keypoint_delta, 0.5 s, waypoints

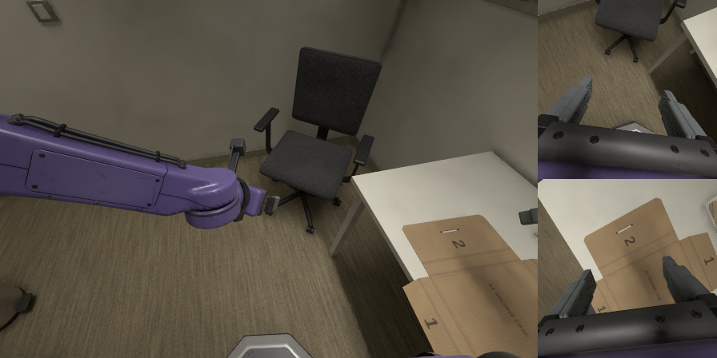R 609 435 245, 5 93 35, 99 0 -14, 94. L -34 431 308, 23 79 57, 93 0 -38, 94. Base. Head -2 50. Camera 717, 0 77 64, 100 0 0

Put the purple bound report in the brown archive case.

R500501501501500500501499502 L499501501503498501503500501 B546496402
